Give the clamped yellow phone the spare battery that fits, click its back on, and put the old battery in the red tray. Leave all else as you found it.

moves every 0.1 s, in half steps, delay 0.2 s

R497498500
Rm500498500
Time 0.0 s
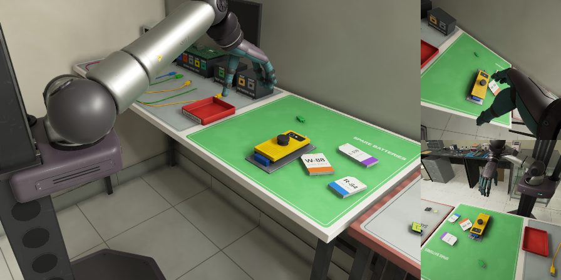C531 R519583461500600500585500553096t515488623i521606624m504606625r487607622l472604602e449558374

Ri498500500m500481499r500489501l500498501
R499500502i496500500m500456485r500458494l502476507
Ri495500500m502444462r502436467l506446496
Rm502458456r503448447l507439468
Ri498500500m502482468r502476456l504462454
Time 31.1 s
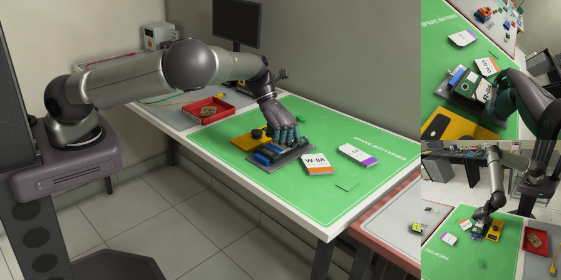C531 R548632471500600500564499423021t516521606i517571606m506544574r490540565l479540559e487554416

R497520498t500498501
Rt501498502i499505502
R497520498t501497502i499505503
Ri499505503
Rt501496503i499506504
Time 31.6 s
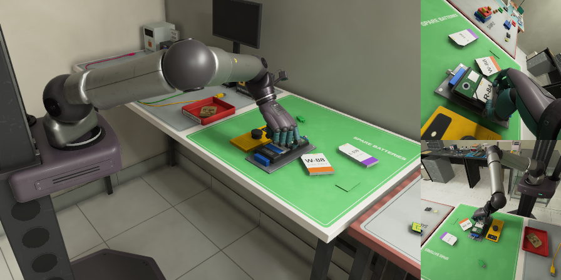C531 R548633471501600500564500423020t516522605i517571606m506544574r490540566l478539559e487555417

R497518498
R497510498i499507504e504510501
R497500498t501495503i498508504e501504498
R494478501t501495503e497492500
R491460508t500492503i498511503e494480505
R475458531t500496500e498480516
R457470555t499499498i500499498e506484532
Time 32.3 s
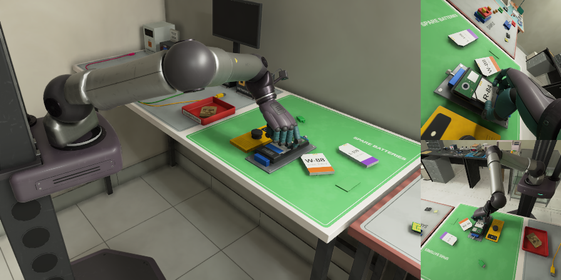C531 R548632471501600500564500423026t517519608i516576609m506544574r490540566l478539559e487554416

R441488576t499502498i501495498e514492545
R437496585i501495498e518498556
R440504580499498502500e520504557
R449512569e517508550
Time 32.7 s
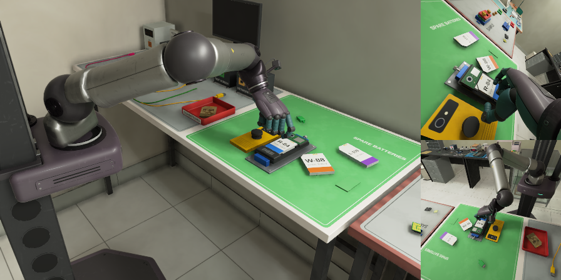C531 R542627479501600500564499423031t516516607i516579608m506544574r490540566l478539559e488551421

R465516544e514510535
R482518521
R494514505
R497512500
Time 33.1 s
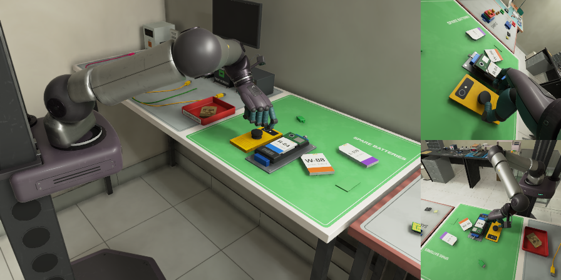C531 R533629492500600499564499423029t516517607i516577608m506544574r490540566l478539559e491552430

hold
hold
hold
R501504496501502498500
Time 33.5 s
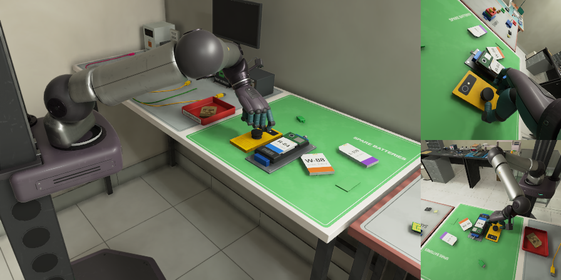C531 R532631492500600499564500423029t516517607i516577608m506544574r490540566l478539559e491553430

R502512494
R503522492501504498500
R503530492500504500500
R502528494
R500524497t501505500i501495500e507520498
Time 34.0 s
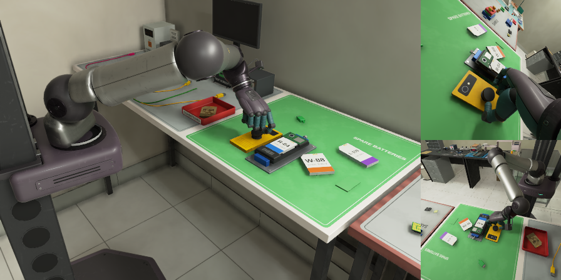C531 R532633492500600500563500423029t516517607i516577608m506544574r490540566l478539559e492554430

R497516498
R498512499t501505500i501495500
Rt499498500i500495500
Rt499497500i500495500
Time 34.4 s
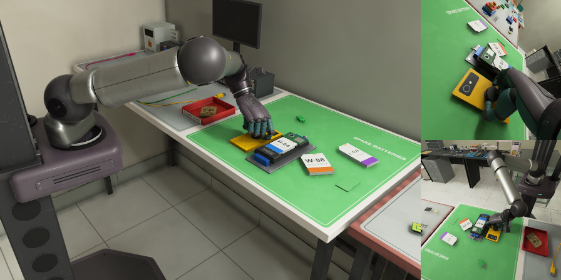C531 R533638491500600500562500422024t517520607i517574608m506544574r490540566l478539559e493557430

R498500499i500495500
Ri500495500
Rt500501500i500499500
Rt501504499i501498498m500500499r500500499
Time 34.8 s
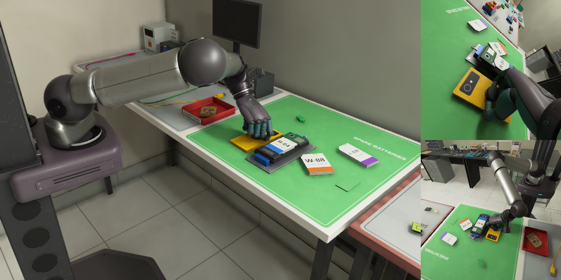C531 R533638491500600500562499422022t516518607i517568608m506543573r490540566l478539559e493558430

Rt501507498i501495497m500500497r500500497l500500497
Rt501509498i501492497m500500497l501500497
Rm500500497r500500497
R498492499t500508498i501492497m500500497r500500497l501501498
R498482499t500509498i501491497m500500497l501501498
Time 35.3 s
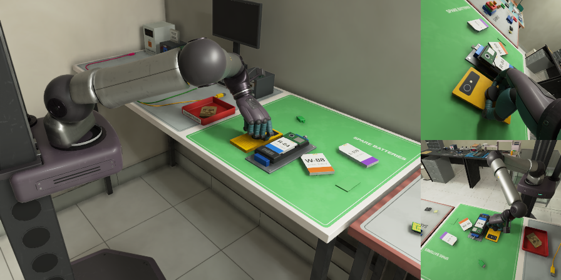C531 R533638491500600500562500422017t517522606i518565607m506544571r490540563l478539557e493558430

R498464499m500500497r500500497l500500498
R500440497m500500497r500500497l500500498
R510430487i502490496m500500497l500500498e483468483
R530440463t501507497m500500497r500501497l500501498e481474466
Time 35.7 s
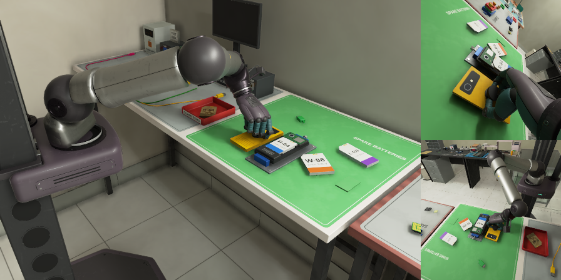C531 R533636491500600500562500422015t517525607i517565608m506544567r490540560l479540555e492556430

R552464436502498501500e481488451
R565482419500496500500e480494446
R565494419m500501499r500501499l500501499e484502448
R554502430501496498500e488508459
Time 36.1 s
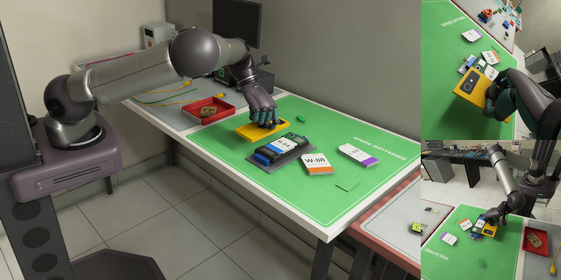C531 R537626486500600500563500422014t517525607i518565608m506544564r490541557l478541552e489551425

R539510451
R522514474r499502499
R508514489
R501512496
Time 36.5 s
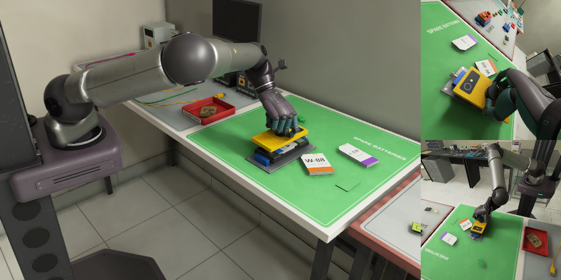C531 R548626473500600500564500423015t518525607i518565608m506545563r490542556l478542551e487552417

R498508499498500499500
hold
hold
R498498499
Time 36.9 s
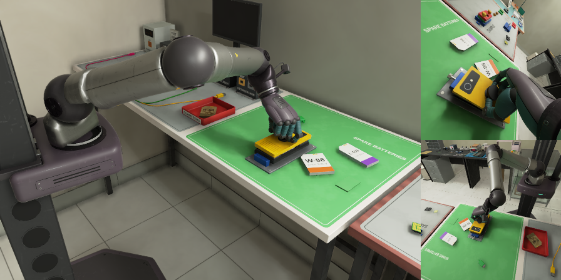C531 R549629472500600500564500424015t518525607i518565608m506545563r490543556l478542551e487553417

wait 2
R497500498497498500500
R497502498496496502500
R496506499
R497510500
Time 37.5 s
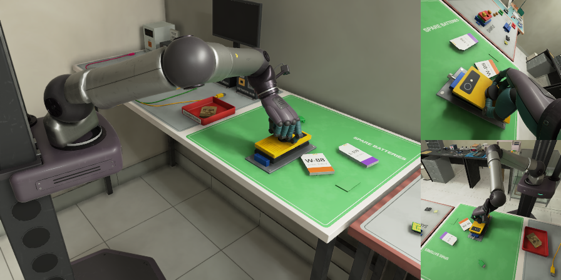C531 R549629471500600500565499424015t518525607i518565608m506545563r490543556l478542551e487553417

R497514500499500502500
R497514500
R498510499
hold
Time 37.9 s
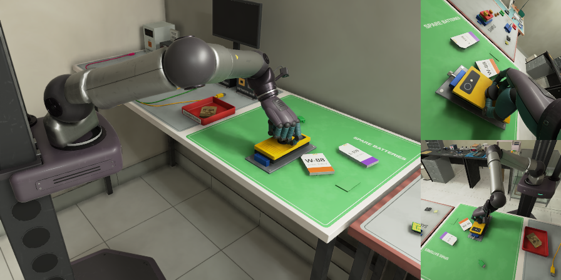C531 R549631471499600498566499425015t518525607i518565608m506545563r490543556l478542551e487553417

hold
R498508499
R497514500
R497520500
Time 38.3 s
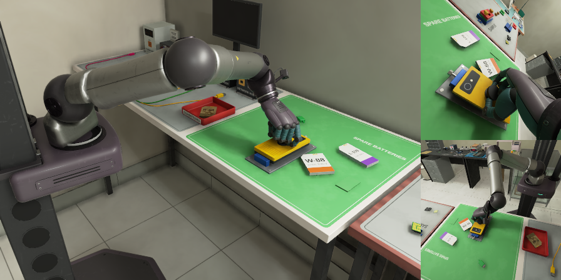C531 R549632471499600498566499425015t518525607i518565608m506545563r490543556l478542551e488554418

R498524499e507518500
R498524499t500504499i501492498
Rt500502499i501494499m500499502r500499502l501499501
Rm500499504r500499503l501499502
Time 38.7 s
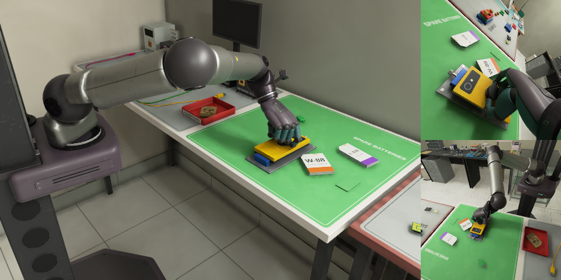C531 R549632471500600498566498425015t517525606i518566607m506545562r490543556l478542551e488554418

hold
Rm500500505r500499503l500499502
R498522499
R498516499t500504499i501493498m500500503r500500501
R498508499
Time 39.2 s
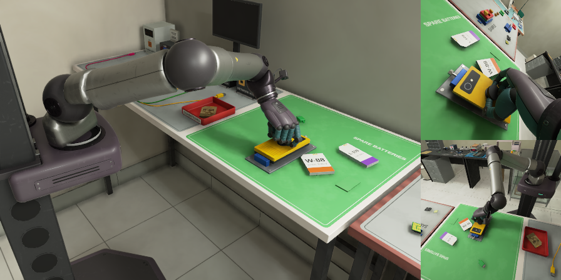C531 R549632471500600497566498425014t517525606i518566607m506544564r490542559l478540554e488555418

R498502499t500505499i501491498m500501501r500501498l501501499
R498496499
R498494499t500506498i501490497m500501500r500501498l501501498
R498492499
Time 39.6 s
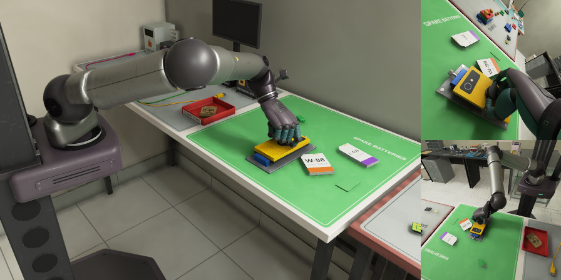C531 R549632471499600497566498425014t517526606i518566607m507544565r490542559l478541554e488554418

Rt500507497m500500498r500501498l500501498
hold
hold
Rt500504498i501495498
R497496498t500500499i500499500m500500501r500500501l500499501
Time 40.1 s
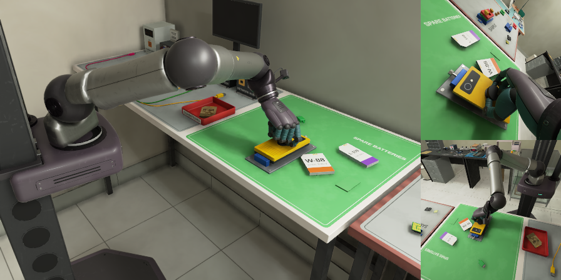C531 R549632472499600498566499425015t517525607i517565608m507545563r490543557l478542551e488554418

Rt500498500i500502500
Rt499495501i499504500
R498488499t499491501i499511499m500500503r500499502l501500502
R498478499t497490500i499512498m500499506l501498503
R497466500t498495499i499508499m500500506r500497504l501498503e494490498
R497456500t499498499i499504501m500500506r500499503l500498503e492486497
